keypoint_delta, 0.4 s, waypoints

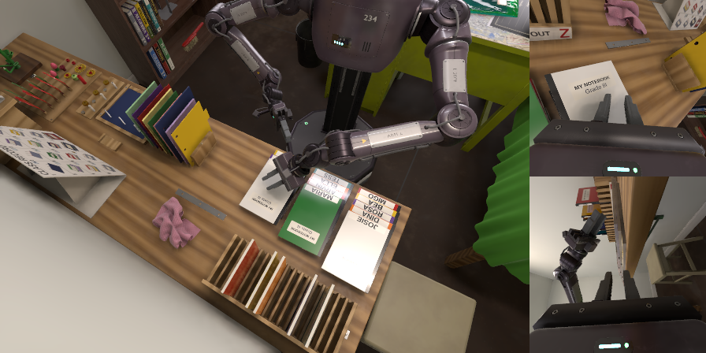R 15 930 608, 27 0 -96, 0 100 0, 20. L -55 882 401, -71 70 -5, -41 -36 84, 24. Base. Camera 950, -7 90 43, 100 8 0

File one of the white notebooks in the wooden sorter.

R508501471501501500500501500 L504530507500500500500500500 B500500500
